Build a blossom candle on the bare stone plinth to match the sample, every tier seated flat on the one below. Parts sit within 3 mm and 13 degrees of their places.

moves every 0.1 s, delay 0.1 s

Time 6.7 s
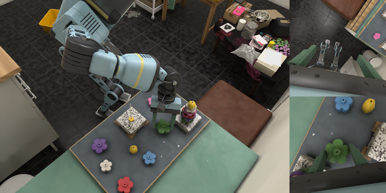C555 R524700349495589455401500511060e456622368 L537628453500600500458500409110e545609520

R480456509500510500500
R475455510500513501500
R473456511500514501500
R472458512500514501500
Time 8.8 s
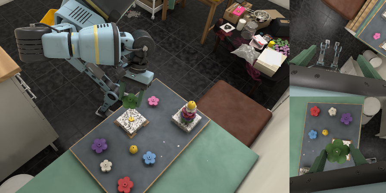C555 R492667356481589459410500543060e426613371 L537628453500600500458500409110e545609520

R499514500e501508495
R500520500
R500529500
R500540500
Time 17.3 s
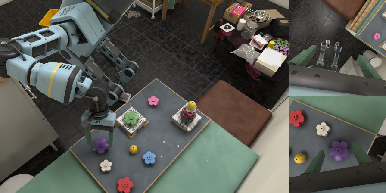C555 R465699330495589455401500511073e395630372 L537628453500600500458500409110e545609520

R500515500
R500510500
R500505500500500500477
hold
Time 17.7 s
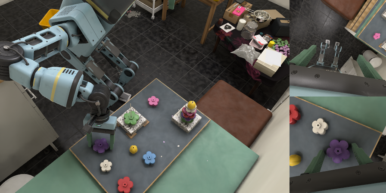C555 R465705329495589455401500511072e396632371 L537628453500600500458500409110e545609520

R500499500
hold
hold
hold
R500492500500500500490
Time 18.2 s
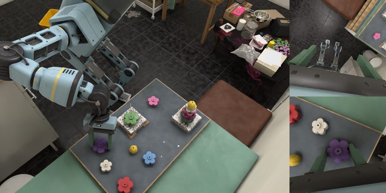C555 R465705329495589455401500511058e396632371 L537628453500600500458500409110e545609520

R500482500
R501467501500502500500
R503456503500504500500
R508451508500507500500
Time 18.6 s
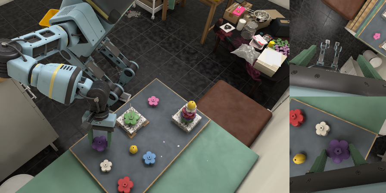C555 R465697330495589455401500512058e395630372 L537628453500600500458500409110e545609520

R513453514500509500500
R519458518500510500500
R522464521500510500500
R527470525501510500500
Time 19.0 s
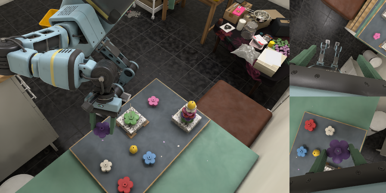C555 R470677335489589455403500524058e400627371 L537628453500600500458500409110e545609520

R533474530500510500500
R536482534500509500500
R537489534500508499500
R530496527501506499500
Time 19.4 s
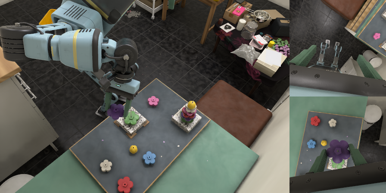C555 R483666347482589458408499538058e416612373 L537628453500600500458500409110e545609520

R521500519
R511501510
hold
hold
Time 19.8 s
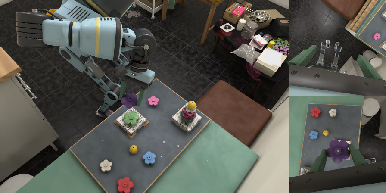C555 R493665356480589459410499543058e427605376 L537628453500600500458500409110e545609520

hold
hold
R500502500
R500506499
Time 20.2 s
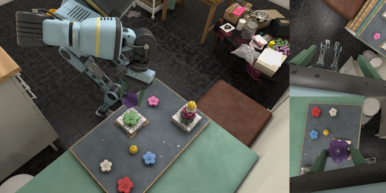C555 R493665356480589459410500543058e427605376 L537628453500600500458500409110e545609520

R500509499
R500510500
R500511500
R500513500
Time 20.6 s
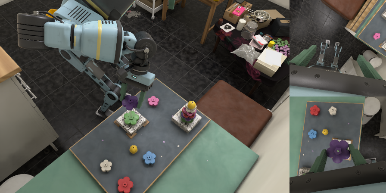C555 R493669356480589459410500543058e428606375 L537628453500600500458500409110e545609520

R500518500
R500524500
R500533500
R500538500
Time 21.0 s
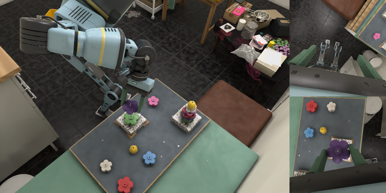C555 R493678356480589459410500543058e429609374 L537628453500600500458500409110e545609520

R500535500
R500528500
R500518500
R500510500
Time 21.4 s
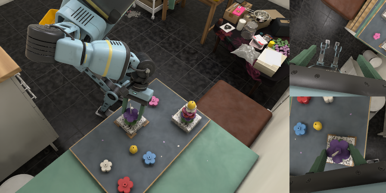C555 R493692356480589459410499543058e433613370 L537628453500600500458500409110e545609520

R500505500
R499503500
R500502500
hold
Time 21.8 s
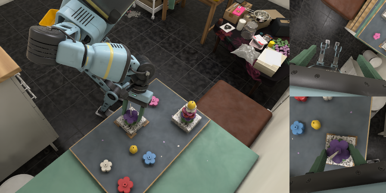C555 R493694356480589459410500543058e433614370 L537628453500600500458500409110e545609520

hold
R500500500
R500500500500500500515
hold
hold
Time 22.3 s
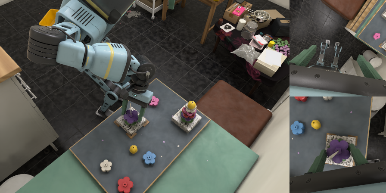C555 R493694356480589459410500543069e434614370 L537628453500600500458500409110e545609520

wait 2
R500499500
R500498500
R500493500
R500485499
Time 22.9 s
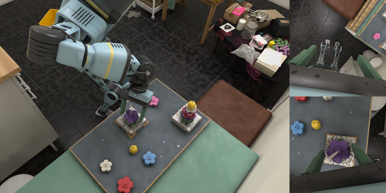C555 R493694356480589459410500543073e434614370 L537628453500600500458500409110e545609520

R499474494
R499466486
R498471472500501500500
R497482459500502500500
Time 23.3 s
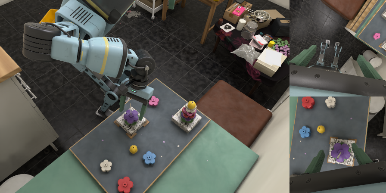C555 R493683353480589459410500543073e430612371 L537628453500600500458500409110e545609520

R497495451500502500500
R497503449499502500500
R497508450499502500500
R497508450499502500495
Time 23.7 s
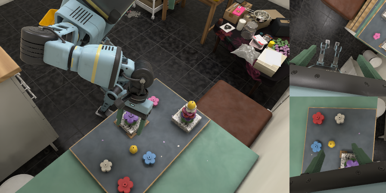C555 R491680334479589460411500546073e428615369 L537628453500600500458500409110e545609520

R497508451
R497509450499501500500
R498511451499502500500
R498515453499502500500
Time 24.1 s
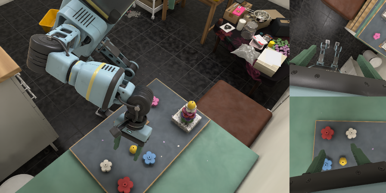C555 R490683312478589461412500548068e433620366 L537628453500600500458500409110e545609520

R499523461
R499528471499501500500
R500525483
R501519493
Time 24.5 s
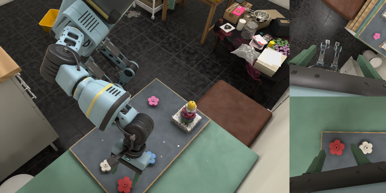C555 R489692296477589461414499550068e442627363 L537628453500600500458500409110e545609520

R501510499
hold
hold
hold
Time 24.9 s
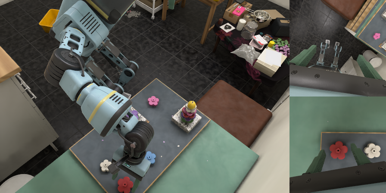C555 R489697294477589461414500550068e443630362 L537628453500600500458500409110e545609520

R500507500
R500514500
R500517500
R500515500
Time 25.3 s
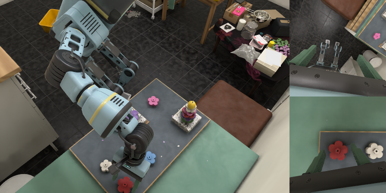C555 R489701294477589461414500550068e444631362 L537628453500600500458500409110e545609520

R500511500
R500505500500501500478
hold
hold
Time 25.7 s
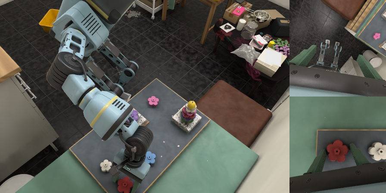C555 R489705294477589461414500551064e445633361 L537628453500600500458500409110e545609520

hold
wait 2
R500491501500500500490
R500482504
R501472515500499499500
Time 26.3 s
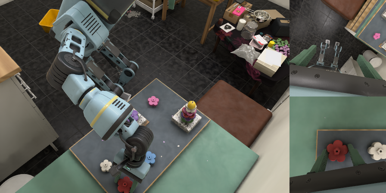C555 R489703294476589461414500551053e444632362 L537628453500600500458500409110e545609520

R501466527500499500500e482476508
R501464537500499500500
R502466542501498501500
R502467545501498501500
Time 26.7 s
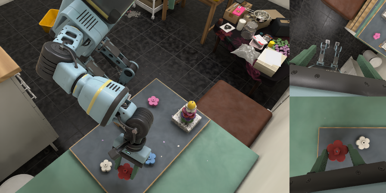C555 R490690304478589460413501550053e437623364 L537627453500600500458500409110e545608520

R502468546
R502468546501499500500
R502470546501498500500
R503473549500498501500
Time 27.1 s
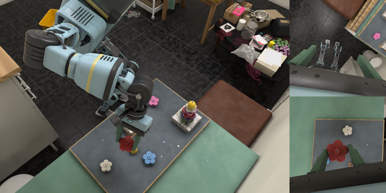C555 R490676323479589460412500547053e430615369 L537628453500600500458500409110e545609520

R503478550500498501500
R503484551
R502490550501499500500
R502495538
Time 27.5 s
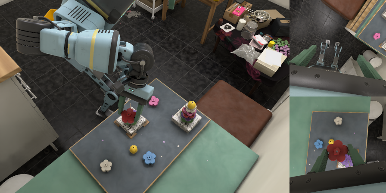C555 R491666344480589458411500545053e426608374 L537628453500600500458500409110e545609520

R501498526e502491508
R501500513e502494505
hold
hold
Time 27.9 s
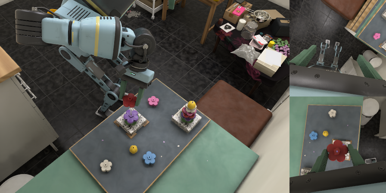C555 R492665356480589459410500544053e427605377 L537628453500600500458500409110e545609520

hold
R500503500500499500500
R500506500
R500509499
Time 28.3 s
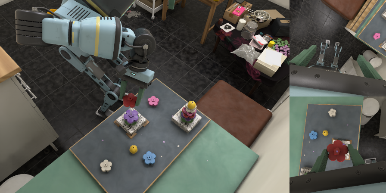C555 R492666356480589459410500543053e427605377 L537628453500600500458500409110e545609520

R501510499
R500511500
R500514500
R500523500
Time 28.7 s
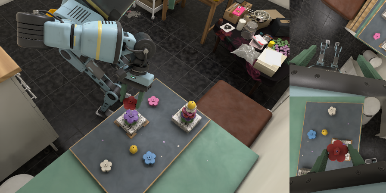C555 R492670356480589459410500543053e427606376 L537628453500600500458500409110e545609520

R500533500
R500538500
R501535500
R500524500
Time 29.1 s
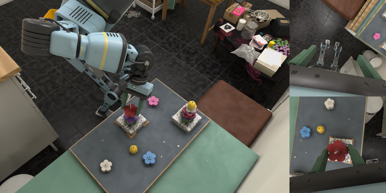C555 R492684356480589459410500543053e430609373 L537628453500600500458500409110e545609520

R500512500
R500505500
R500504500
hold
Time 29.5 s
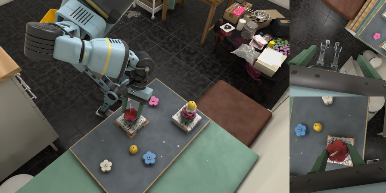C555 R492689356480589459410500543053e432612371 L537628453500600500458500409110e545609520

hold
R500501500501500500515
R500500500
R500500500500500500500
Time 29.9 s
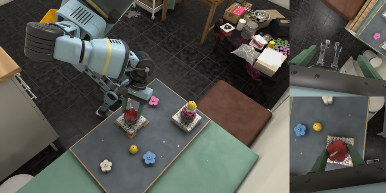C555 R492690356480589459410500543054e432612371 L537628453500600500458500409110e545609520

hold
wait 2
R501498501
R503495506
R507492512500498500500
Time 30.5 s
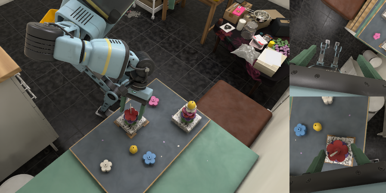C555 R492689356480589459410500543068e432612371 L537628453500600500458500409110e545609520

R512492518500492500500
R517495522500486500500
R519500522500483500500
R519504519500482500500
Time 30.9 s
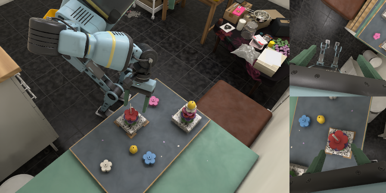C555 R497686363485589457406500533068e436608373 L537628453500600500458500409110e545609520

R520506518500481500500
R519508518501481500495e510504498
R519509518501481500500e510506497
R519510518501481499500e511506497
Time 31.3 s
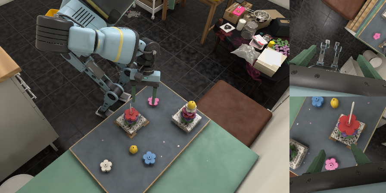C555 R505689372497589454400499506063e441608374 L537628453500600500458500409110e545609520

R519511518500481499500e511511493
R518513517500482500500e511513492
R514514512500487500500
R509513508500494499500
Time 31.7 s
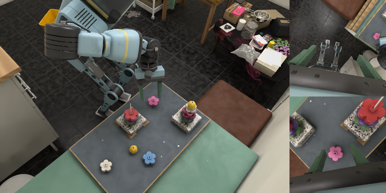C555 R513694379509589456402499478063e446612372 L537628453500600500458500409110e545609520

R504508505
R501503502500499500500
hold
hold
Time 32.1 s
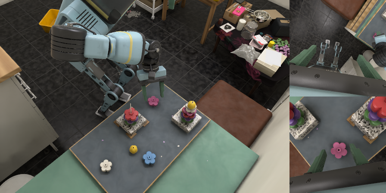C555 R516697381512589456404500473063e449613372 L537628453500600500458500409110e545609520

R500507499
R501513499
R500516499
R500515499e505513493
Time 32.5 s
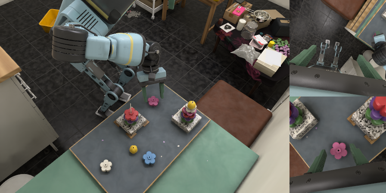C555 R516700381513589456404500472063e451614372 L537628453500600500458500409110e545609520

R500510500e502515491
R500505500500500500477e500511493
hold
R500499500
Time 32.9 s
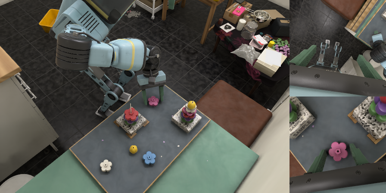C555 R516704381512589456404500472056e452619369 L537628453500600500458500409110e545609520

hold
hold
hold
R500493500500500500490
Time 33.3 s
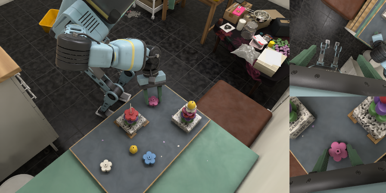C555 R516704381512589456404500472047e452619369 L537628453500600500458500409110e545609520

R500483500500501500500
R499470499500503500500
R498462498500507500500
R495459496500512500500
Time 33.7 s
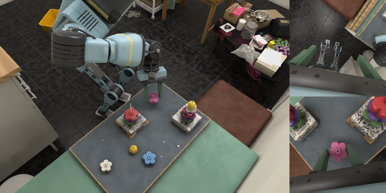C555 R516695381511589456403500475047e449616370 L537628453500600500458500409110e545609520

R493460494500516500500
R490462490500518500500
R487464486500518501500
R483468482500518501500
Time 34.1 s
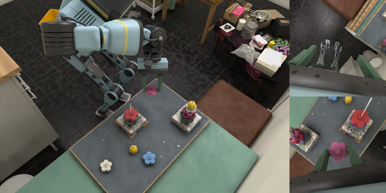C555 R512678377501589454400500498047e444610373 L537628453500600500458500409110e545609520

R480472479500518500500e483500499
R477479476500518500500
R475483473500518500500
R474490471500517501500
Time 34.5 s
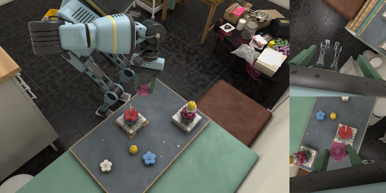C555 R503667368489589456403500525047e436609373 L537628453500600500458500409110e545609520

R474495471499515501500
R479499477499510501500
R486500485
R493500492500501500500
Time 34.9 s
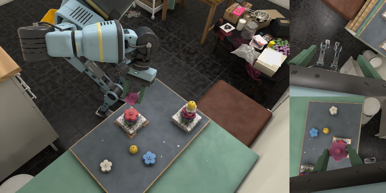C555 R493665357480589459409499542047e429613371 L537628453500600500458500409110e545609520

hold
hold
hold
R501503500
R501506500
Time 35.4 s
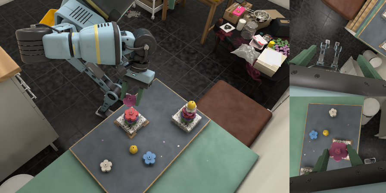C555 R492665356480589459410499543047e427614370 L537628453500600500458500409110e545609520

R501509500
R500510500
R500511500
R500513500
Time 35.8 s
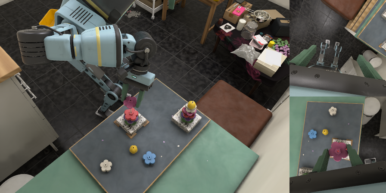C555 R493669356480589459410499543047e427615369 L537628453500600500458500409110e545609520

R500519500
R500525500
R500527500
R500526500
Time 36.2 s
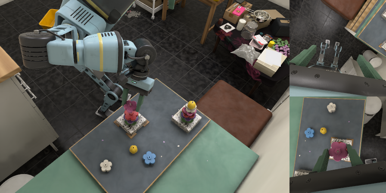C555 R493677356480589459410499543047e428617368 L537628453500600500458500409110e545609520

R500519500
R500511500
R500505500
R500503500
